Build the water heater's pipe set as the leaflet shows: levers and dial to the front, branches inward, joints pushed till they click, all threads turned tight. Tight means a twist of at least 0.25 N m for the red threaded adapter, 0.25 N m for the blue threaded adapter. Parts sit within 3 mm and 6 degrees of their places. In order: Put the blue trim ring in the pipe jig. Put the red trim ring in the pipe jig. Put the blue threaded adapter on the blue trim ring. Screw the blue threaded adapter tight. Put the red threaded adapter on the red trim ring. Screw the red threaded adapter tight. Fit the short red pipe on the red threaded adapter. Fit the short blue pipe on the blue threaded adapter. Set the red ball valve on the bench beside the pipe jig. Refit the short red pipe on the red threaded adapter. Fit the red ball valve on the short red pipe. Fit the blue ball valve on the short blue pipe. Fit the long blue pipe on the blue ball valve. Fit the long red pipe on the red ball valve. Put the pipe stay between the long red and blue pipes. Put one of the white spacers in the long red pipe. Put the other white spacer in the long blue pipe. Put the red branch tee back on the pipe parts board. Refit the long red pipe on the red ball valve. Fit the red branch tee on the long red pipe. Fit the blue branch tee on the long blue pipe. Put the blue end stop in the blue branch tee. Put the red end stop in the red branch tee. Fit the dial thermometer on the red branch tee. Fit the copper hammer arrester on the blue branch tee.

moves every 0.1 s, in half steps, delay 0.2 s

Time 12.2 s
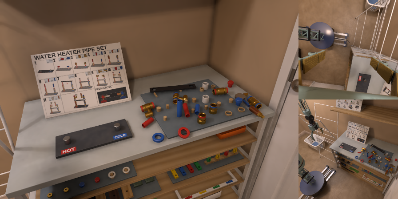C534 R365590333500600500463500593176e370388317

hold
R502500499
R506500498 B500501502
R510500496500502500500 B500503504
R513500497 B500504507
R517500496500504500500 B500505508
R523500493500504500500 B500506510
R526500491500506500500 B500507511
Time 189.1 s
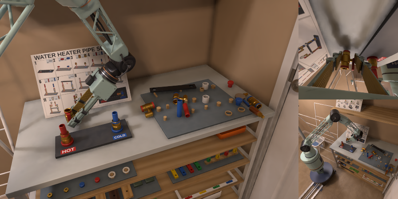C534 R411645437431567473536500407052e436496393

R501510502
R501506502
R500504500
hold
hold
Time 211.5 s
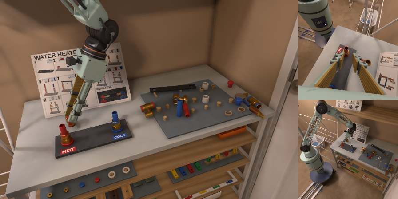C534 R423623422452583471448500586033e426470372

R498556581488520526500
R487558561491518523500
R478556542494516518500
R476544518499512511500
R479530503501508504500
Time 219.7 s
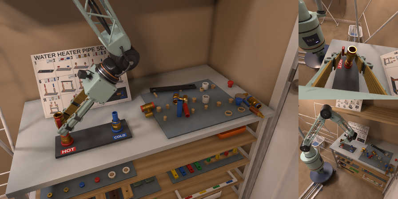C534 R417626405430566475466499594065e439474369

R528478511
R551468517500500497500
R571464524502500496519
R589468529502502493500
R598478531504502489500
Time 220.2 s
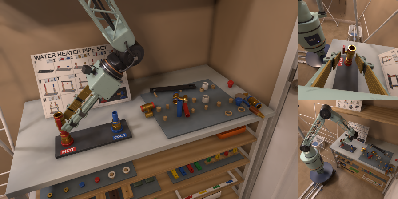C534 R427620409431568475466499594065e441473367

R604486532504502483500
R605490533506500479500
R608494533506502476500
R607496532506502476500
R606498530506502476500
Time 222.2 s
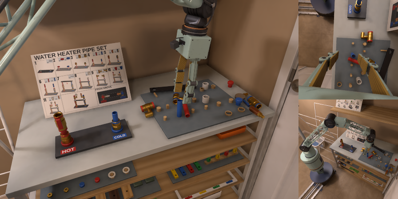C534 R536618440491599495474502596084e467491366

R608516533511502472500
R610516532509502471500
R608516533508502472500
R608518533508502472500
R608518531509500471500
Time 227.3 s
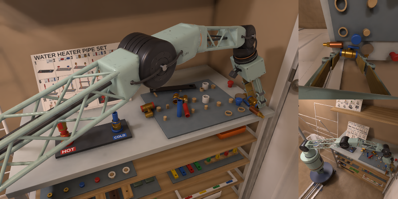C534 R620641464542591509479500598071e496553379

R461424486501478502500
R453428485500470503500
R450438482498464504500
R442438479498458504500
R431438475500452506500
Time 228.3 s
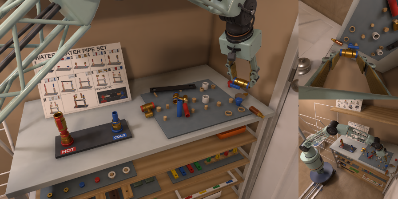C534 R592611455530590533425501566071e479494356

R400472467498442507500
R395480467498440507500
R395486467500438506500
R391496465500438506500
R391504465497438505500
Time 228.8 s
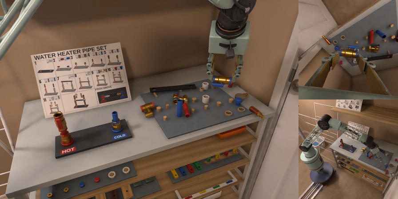C534 R566604447511590542402502521071e470478345

R392512467497438505500
R392520467497438505500
R395528467498438507500
R396536465497438505500
R400544467497438505500
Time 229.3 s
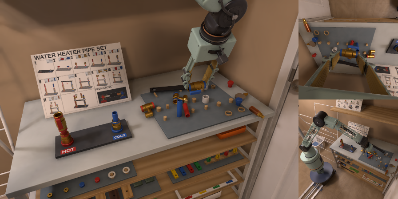C534 R537606437488590541406502467071e466472341

R402550469498438504500
R404556469498438504500
R406562470498438504500
R414568474497442503500
R420574474497446503500
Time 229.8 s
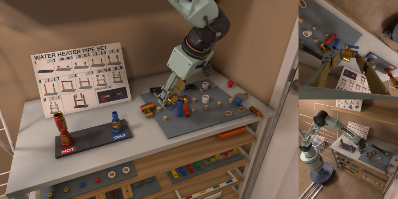C534 R511619429468590529437502423071e464474346

R431572478497458503500
R447568482497474503500
R465554488498488501500
R482540494
R496520498500498500500
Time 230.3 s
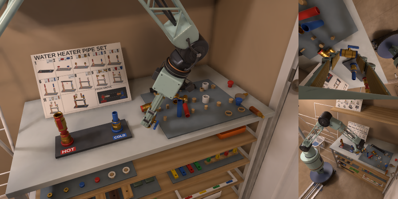C534 R493639423459590513469500405071e465480355

R500508500
hold
hold
hold
hold
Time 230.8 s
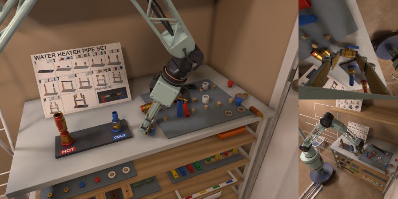C534 R492642423458590513470500405071e466482356

hold
hold
R500500500
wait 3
R502504499
R502510499
R500514500
R500510500
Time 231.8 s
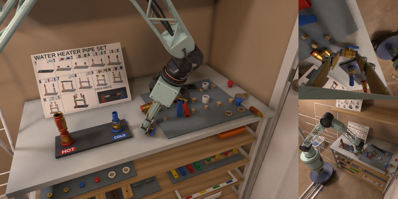C534 R492643423459590513470500405071e467482356

R500506500
hold
hold
hold
R500500500500500500512
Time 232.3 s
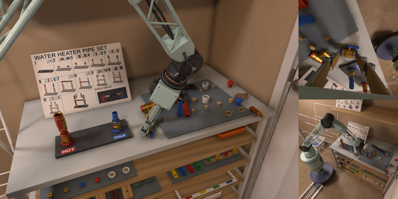C534 R492645423458590513470500405071e467483357

hold
hold
hold
R502498499
R506486498
R512474495500502500500
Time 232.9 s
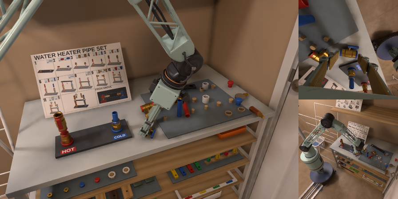C534 R492645423458590513470500405083e467483357

R512472495501508502500
R509478495503516503500
R506484492504528507500
R502484490506540510500
R502488487509550511500
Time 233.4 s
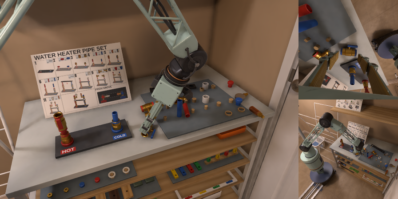C534 R494639421458589519459500409083e467479352

R500490484510556512500
R501490483510558512500
R501492483509558513486
R498492483509558513500
R498494483509558513500
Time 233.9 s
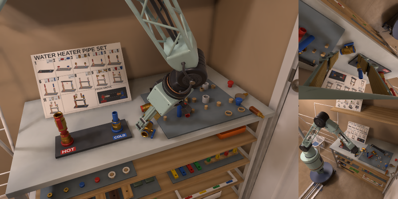C534 R495637418464583543424500435083e467472339

R497494481510558512500
R497496481509556511500
R496498483508552512500
R497500484508550512500
R498502486506548510500
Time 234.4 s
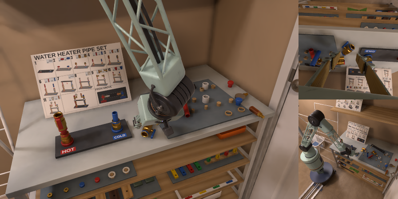C534 R494635414484575564402494482069e464465331

R497504487506548510500
R496506490505542509500
R499508493505532506500
R501510502503520503500
R502512509501512502500
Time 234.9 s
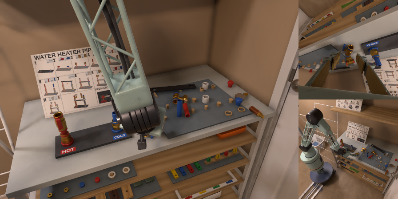C534 R493636410505570571404484523069e461464332

R499510508
hold
hold
R501508510
R503518519
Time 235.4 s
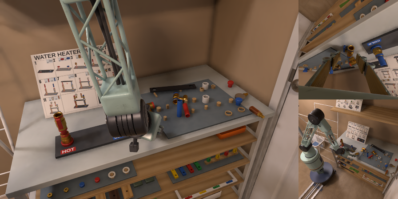C534 R493638411510569571406483530069e461465334

R504526526
R504524526
R502522524
R503516519500500500500
R502510511
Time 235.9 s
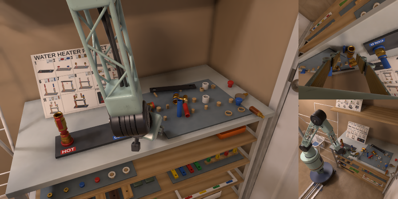C534 R494643417509570571406483529069e464470340

R502510509
hold
R498502501
hold
hold
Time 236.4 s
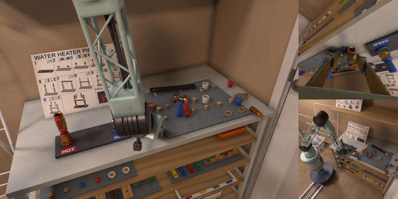C534 R495646419509570571406483529069e465472342

hold
R500500500500500500472
hold
hold
hold
hold
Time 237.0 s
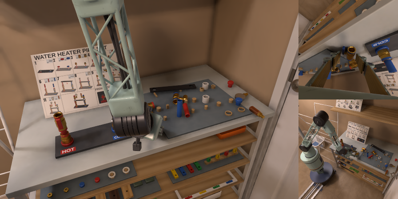C534 R495646419509570571406483530054e465472342

hold
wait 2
R500484500
R498468501498500501500
R496458501492502507500
R494462502485504510500
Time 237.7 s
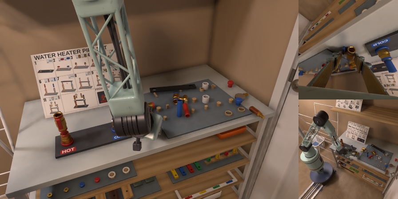C534 R495644419509570571406482530053e463470341

R493468501482506513500
R492474499481508514500
R493476501482508513500
R491478502484506512500
R494482502485506510500
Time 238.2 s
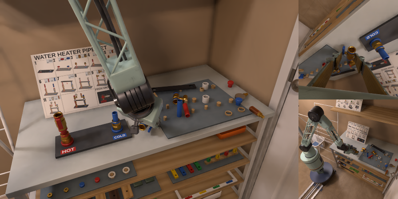C534 R492635419504581559410477538053e451460337

R494482502485506510500
R493482504485506510500
R491482502485506510500
R493484504487506509500
R491484502486506512500
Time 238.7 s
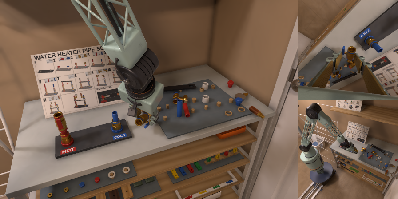C534 R491631420499588548414475545053e445457337

R490484504486506512500
R489482502482508513500
R486478502479508515500
R484476503475510517500
R481476503473510518500
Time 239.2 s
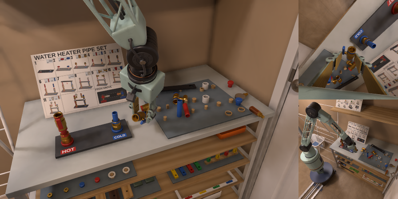C534 R488627420492593535420473554053e442456339

R480474504472510519500
R480474504471512522500
R476474505470512523500
R476476505470510523500
R476476505470510523500
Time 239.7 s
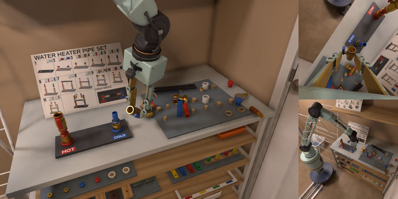C534 R484620421478597512431476568053e443461347

R474478507471512525500
R471476506471512525500
R471478506471512525500
R471478506471510525500
R471480506470510526500
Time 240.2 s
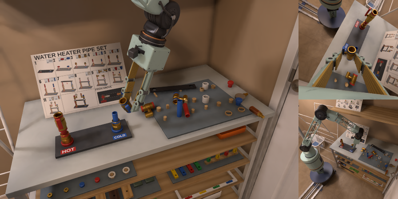C534 R477613422461591490442484580053e448471358

R468482506471510525500
R467488507473510524500
R468496506476510521500
R474508507482508519500
R480518504488506513500
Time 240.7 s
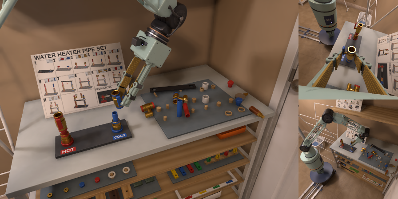C534 R470609424444578472452496588053e454484370

R489522502494504508500
R496518501498502504500
hold
R500502500
hold
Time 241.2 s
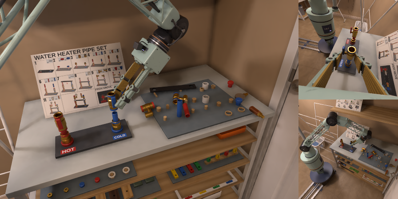C534 R467613424437571468455500590053e458490374

hold
R500508500498500501500
R500516500
R500518500500502503500
R500512500
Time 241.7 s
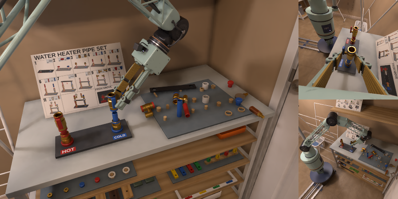C534 R467615424437571468456500590053e458491374

R500508500
R500506500
R500506500
R500506500
R500504500
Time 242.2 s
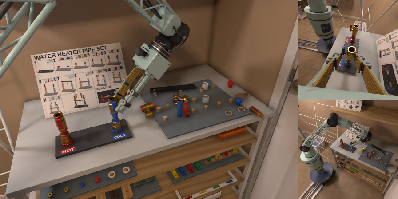C534 R467618424436570469456500590053e459492375

hold
hold
R500506500
R498514501
R498516501
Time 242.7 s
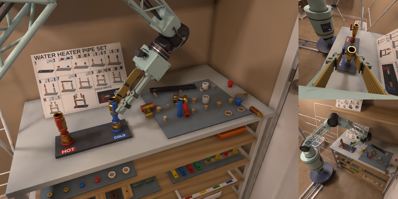C534 R467619424436570469456500590053e459493375

R500512500
R500510500500500500500
R499508498
hold
hold
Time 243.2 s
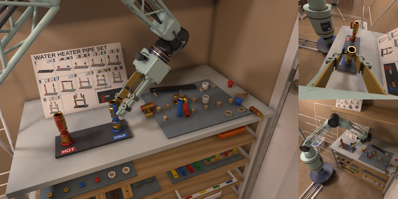C534 R467622424436570469456500590053e460495376

R497508500500500497500
R496512498
R496516498500500494500
R495522497500500494500
hold
R493520498500500494500
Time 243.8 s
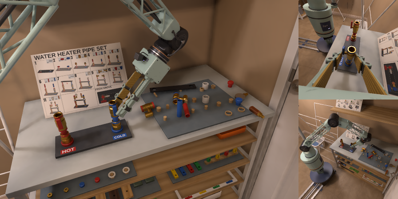C534 R467623424437571469456501590054e460494376

hold
hold
R497510500500500500500
R501502502501500504500
R501496502500500506500
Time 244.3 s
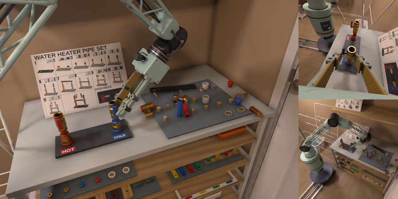C534 R467623424437571469456501590053e460494376

R500492503501500504500
hold
hold
R501494502503500503511
hold
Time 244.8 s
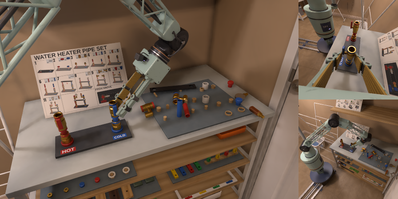C534 R467623424436570468456501590053e460495377

hold
hold
R503498500
R511488506
R523476512
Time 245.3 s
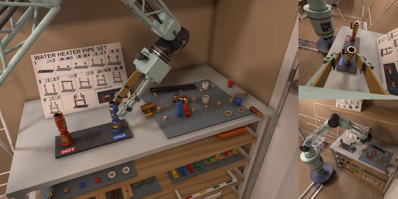C534 R467622425435570469456500590065e460495376

R543470519503500495500
R559470523505500488472
R575474528510502478500
R584486530514504470500
R591494529515504466500
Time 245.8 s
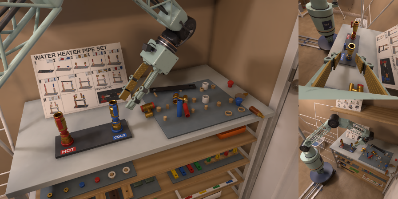C534 R482615431443578473457500590043e462494375

R596502531515504463500
R597508533517504462500
R596510531519502460500
R594518530517502459500
R591522529517504459500
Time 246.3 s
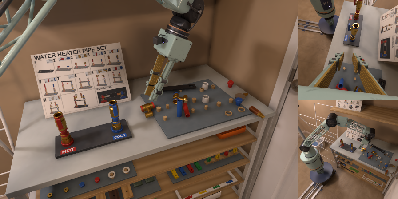C534 R504615438465592484460500592037e462490370

R584528527519504460500
R578534523517502462500
R564540519515502468500
R547544515510502475500
R528538508
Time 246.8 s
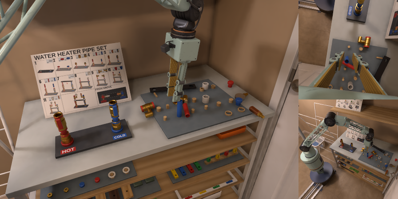C534 R525623444493600497462500593037e461487368

R510528505505500490500
R503516500
hold
hold
hold
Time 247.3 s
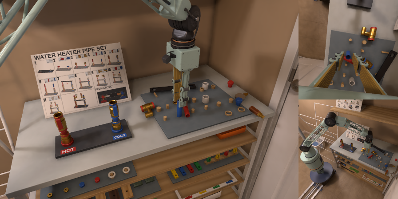C534 R528630445499600500463500593037e461487368

R500514500
R501528502499500498500
R501538502
R500534500
R499530498
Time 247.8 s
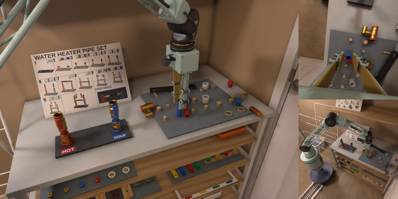C534 R528634445500600499463501593037e461489370

R500526500
R500520500
R500514500
hold
R500502500
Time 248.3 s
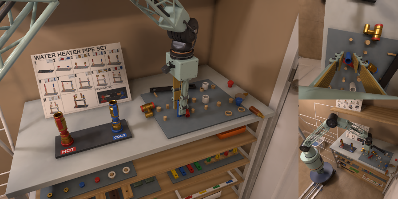C534 R528641445500600499463501593037e463492371

hold
R500500500500500500463
hold
hold
hold
hold
